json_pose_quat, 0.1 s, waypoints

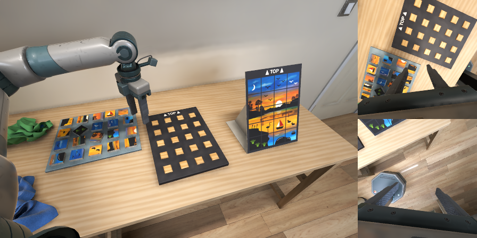R 386 -462 274, 0 0 -100, 0 -100 0, 128. L 536 306 175, 0 0 -100, -45 -89 0, 64. Base. Head 17 44. Camera 133 23 612, 69 21 -70, 29 -96 0
{"right": {"position": [0.386, -0.462, 0.274], "rotation": [0.002, -1.000, -0.001, 0.001], "gripper": 0.128}, "left": {"position": [0.536, 0.306, 0.175], "rotation": [0.001, 0.973, -0.231, -0.001], "gripper": 0.064}, "base": [0.000, 0.000, 0.000], "head": [0.297, 0.767]}

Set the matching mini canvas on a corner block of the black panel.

{"right": {"rotation": [0.001, -1.000, -0.001, 0.001]}, "left": {"position": [0.491, 0.418, 0.145], "rotation": [-0.002, 0.952, -0.308, -0.002]}, "base": [0.000, 0.000, -0.001], "head": [0.293, 0.767]}
